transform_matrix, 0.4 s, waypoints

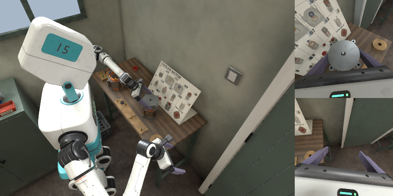R 490 -297 1021, 61 3 -79, 4 -100 0, 128. L 506 188 920, 59 -28 -76, -43 -90 0, 115. Camera 243 -632 1891, 19 65 -73, 96 -28 0
right matrix: 0.793 0.045 0.607 0.490 0.037 -0.999 0.025 -0.297 0.608 0.002 -0.794 1.021; gripper: 0.128
left matrix: 0.688 -0.428 0.586 0.506 -0.327 -0.904 -0.275 0.188 0.648 -0.002 -0.762 0.920; gripper: 0.115

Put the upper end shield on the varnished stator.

right matrix: 0.793 0.045 0.608 0.490 0.037 -0.999 0.026 -0.297 0.608 0.002 -0.794 1.021
left matrix: 0.687 -0.428 0.587 0.506 -0.327 -0.904 -0.277 0.188 0.649 -0.002 -0.761 0.893; gripper: 0.105
